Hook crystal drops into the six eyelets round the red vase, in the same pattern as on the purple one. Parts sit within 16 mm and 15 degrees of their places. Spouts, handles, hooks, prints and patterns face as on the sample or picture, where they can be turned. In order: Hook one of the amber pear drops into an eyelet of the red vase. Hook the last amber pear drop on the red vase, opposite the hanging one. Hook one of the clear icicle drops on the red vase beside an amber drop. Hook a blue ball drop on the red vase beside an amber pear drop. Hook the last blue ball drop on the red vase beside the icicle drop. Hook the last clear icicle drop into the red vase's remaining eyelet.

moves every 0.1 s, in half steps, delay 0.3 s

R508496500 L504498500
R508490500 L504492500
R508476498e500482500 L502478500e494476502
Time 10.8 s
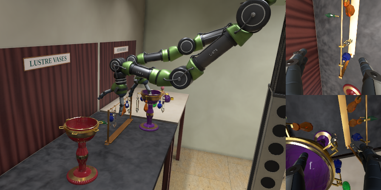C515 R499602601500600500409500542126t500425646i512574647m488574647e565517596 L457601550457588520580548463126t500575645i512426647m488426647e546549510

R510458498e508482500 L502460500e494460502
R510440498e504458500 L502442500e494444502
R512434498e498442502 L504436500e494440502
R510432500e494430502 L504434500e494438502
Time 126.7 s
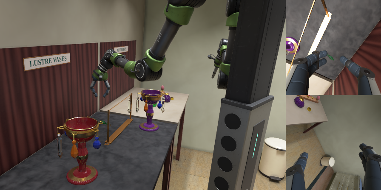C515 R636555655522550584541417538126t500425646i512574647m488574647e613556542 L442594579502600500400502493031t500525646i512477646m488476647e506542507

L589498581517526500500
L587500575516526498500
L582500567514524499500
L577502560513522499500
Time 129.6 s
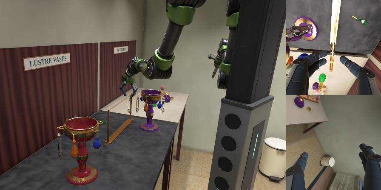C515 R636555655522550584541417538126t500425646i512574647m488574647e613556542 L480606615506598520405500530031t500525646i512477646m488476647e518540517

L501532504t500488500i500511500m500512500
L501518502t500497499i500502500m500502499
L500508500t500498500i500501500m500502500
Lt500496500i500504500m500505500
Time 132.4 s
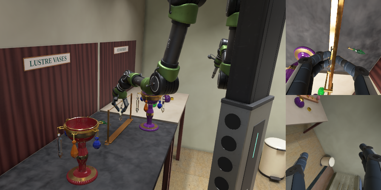C515 R636555655522550584541417538126t500425646i512574647m488574647e613556542 L469619580507598520405500530008t500512644i512486646m488488646e522553487

hold
Lt500500499i500501500m500499500
Lt500507500i500494500m500492500
Lt500512501i500490501m500488501
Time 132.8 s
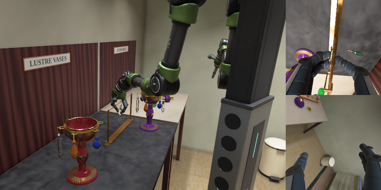C515 R636555655522550584541417538126t500425646i512574647m488574647e613556542 L468619578507598520405500530008t500512644i512486646m488488646e522553486

Lt500512501i500490500m500488500
Lt500508501m500493500
Li500497500m500497500
hold
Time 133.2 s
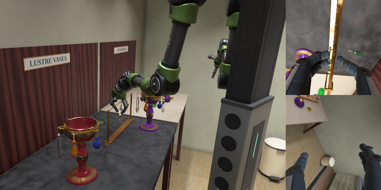C515 R636555655522550584541417538126t500425646i512574647m488574647e613556542 L468619578506598520405500530026t500522645i512479647m488479646e522553486

L501498497
L500494496
L500486496
L499468492
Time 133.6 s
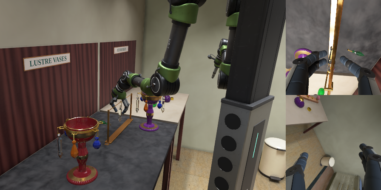C515 R636555655522550584541417538126t500425646i512574647m488574647e613556542 L468619578506598520405500530032t500525645i512476647m488476646e522553486

L498450488
L495432483
L495420481
L495412481
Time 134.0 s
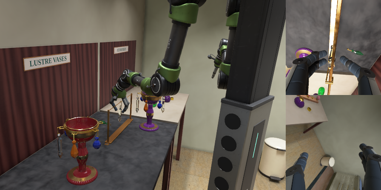C515 R636555655522550584541417538126t500425646i512574647m488574647e613556542 L468615577506598520405500530032t500525645i512476647m488476646e523553485

L496414480
L499422481500496500500
L502434484499490498500t500496500i500504500m500504500
L508448486501482497500t500497500i500502500m500501500
